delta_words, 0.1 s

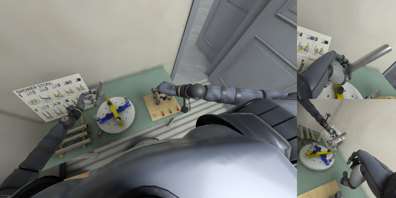R 54 517 296, -37 91 16, -84 -41 36, 14, tips 17 26 106, 17 67 107, 6 44 74, -10 40 66, -22 39 59. L -348 582 334, 69 46 56, 57 14 -81, 22, tips 15 -28 124, 24 -65 125, 6 -66 125, -10 -43 56, -22 -42 51. Base. Head -20 62. Camera 820, 0 88 47, 100 0 0

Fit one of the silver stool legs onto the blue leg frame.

R right 0 open 1t500500500i499500501m500500500r500500500l500500499 L right 47 up 30 away 8 tipaway 2 cw 1 tipright 8 close 15t504474490i498514495m500513495r500500501l501501501 B500500500 E501500
